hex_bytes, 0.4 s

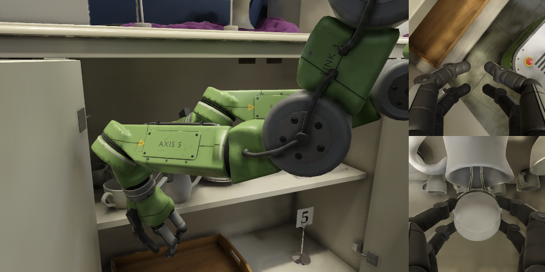R -88 223 748, -45 50 74, -85 0 -53, 52, tips 18 -33 147, 18 35 147, -18 35 147, -18 -33 147. L -82 382 555, 24 93 27, 85 -7 -53, 18, tips 18 17 146, 18 -16 147, -18 -16 147, -18 16 147. Camera 363, 0 25 97, 100 0 0

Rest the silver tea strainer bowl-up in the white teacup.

6277966806DA6198ABBCF8018DC7D78006EE7C28006EF7C28008D17C2A167FC6867F799F83BDBE800800800800800800800800800800800800
